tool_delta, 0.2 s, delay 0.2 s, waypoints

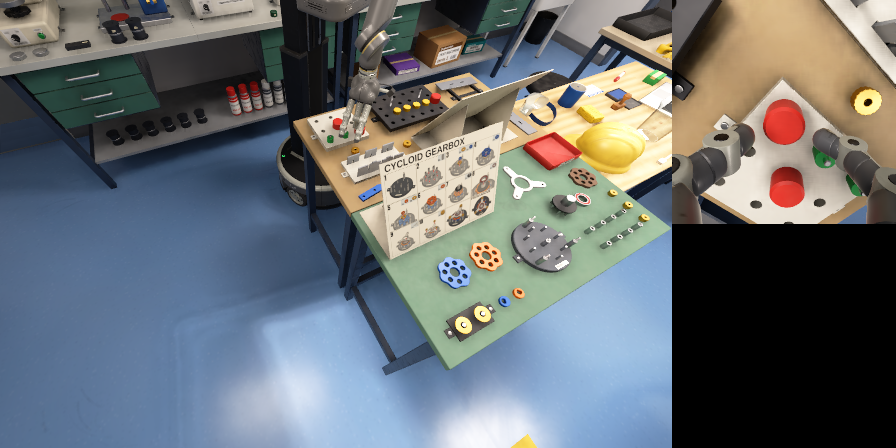R 125 690 917, 0 100 0, -40 0 -92, 51, tips 0 -38 176, 30 125 157, 0 36 178, -30 124 157. Base. Camera 1588, 3 84 54, 100 -4 0

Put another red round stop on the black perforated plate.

R502499524500500499501t500500500i500500500m500499500r500500501 B500500500
